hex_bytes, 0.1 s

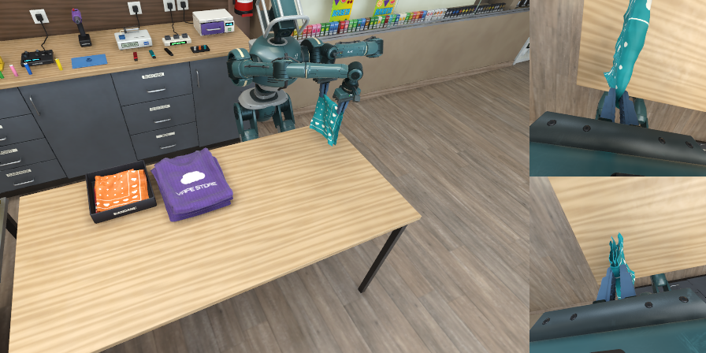R 401 831 1252, -5 99 9, -91 0 -42, 10. L 337 834 1392, 5 99 -10, -90 0 -43, 9. Base. Camera 1102, 4 72 70, 100 -6 0

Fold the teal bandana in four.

800800800800800800FC3800800800800800800F4C800800800
